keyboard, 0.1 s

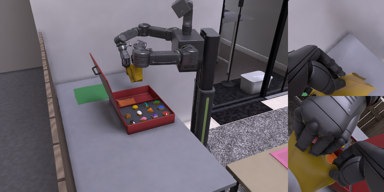R -135 728 1692, 1 100 -2, 39 -3 -92, 0, tips 14 36 102, 17 47 105, 4 46 105, -11 43 102, -23 44 92. L -58 727 1718, 0 100 1, 39 0 -92, 0, tips 12 -25 104, 20 -36 103, 4 -38 106, -11 -39 103, -23 -39 92. Base. Camera 951, -1 51 86, 100 2 0

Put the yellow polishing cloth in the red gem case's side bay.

R> d1 f9 s1 L> d1 f9 s1
